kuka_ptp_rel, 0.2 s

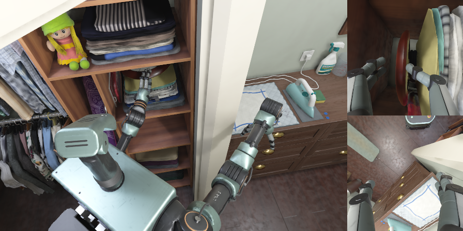R joints 55 0 57 0 -112 -90, 656 -239 1162, 0 0 -100, 0 100 0, 126, tips 0 -75 146, 12 74 147, -12 74 147. L joints -3 2 131 -40 -38 35, 567 333 1335, 91 39 11, 12 1 -99, 42, tips 0 10 143, 12 -49 147, -12 -49 147. Torso joints 916. Camera -30 -309 2131, 47 40 -79, 59 -81 -6

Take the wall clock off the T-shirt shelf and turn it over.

R: PTP_REL {A1 -0.01, A2 0.00, A3 0.09, A4 0.02, A5 -0.06, A6 0.01}
L: PTP_REL {A1 3.16, A2 1.22, A3 -1.93, A4 -2.78, A5 -3.03, A6 3.10}
L: GRIP(53.6)
L: SET_thumb({thumb_x 0.0, thumb_y 11.9, thumb_z 2.8})
